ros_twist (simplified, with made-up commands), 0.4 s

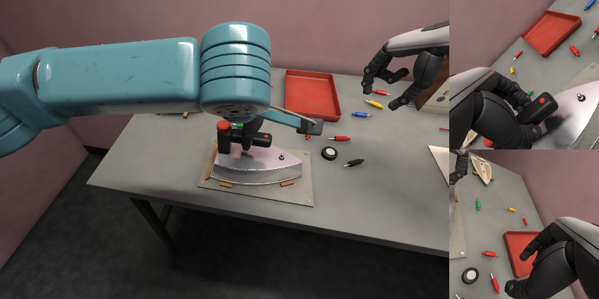R 499 -323 972, 0 0 -100, 91 42 0, 21, tips 14 22 124, 15 72 125, 6 43 74. L 487 -81 900, 0 0 -100, -96 29 0, 19, tips 16 -29 124, 25 -63 125, 9 -63 125. Base. Camera 212 -8 1206, 63 -7 -77, -10 -99 0

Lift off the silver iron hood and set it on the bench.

right_twist: {linear: {x: 0.000, y: 0.000, z: 0.000}, angular: {x: 0.00, y: 0.00, z: 0.00}}
right_gripper: {position: 0.021}
right_thumb: {thumb_x: 0.000, thumb_y: 0.000, thumb_z: 0.000}
right_index: {index_x: 0.000, index_y: 0.000, index_z: 0.000}
right_middle: {middle_x: 0.000, middle_y: 0.000, middle_z: 0.000}
left_twist: {linear: {x: 0.000, y: 0.001, z: 0.020}, angular: {x: 0.00, y: 0.00, z: 0.00}}
left_gripper: {position: 0.005}
left_thumb: {thumb_x: 0.000, thumb_y: 0.000, thumb_z: 0.000}
left_index: {index_x: 0.000, index_y: 0.000, index_z: 0.000}
left_middle: {middle_x: 0.000, middle_y: 0.000, middle_z: 0.000}
cmd_vel: {linear: {x: 0.000, y: 0.000}, angular: {z: 0.000}}
